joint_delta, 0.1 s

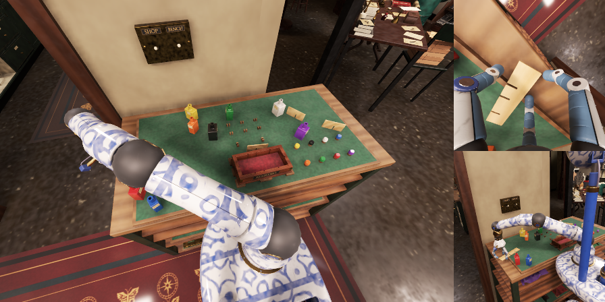R joints -59 59 -27 54 25 73 18, 474 449 33, -3 0 -100, 95 31 -3, 67, tips 0 -55 147, 30 17 148, -30 17 148. Torso joints 524. Base. Head -15 55. Camera 10 133 662, 55 -15 -82, -26 -97 0

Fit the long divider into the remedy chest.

R502500500500500500501493t500501500i494497499m505497499 B500500500
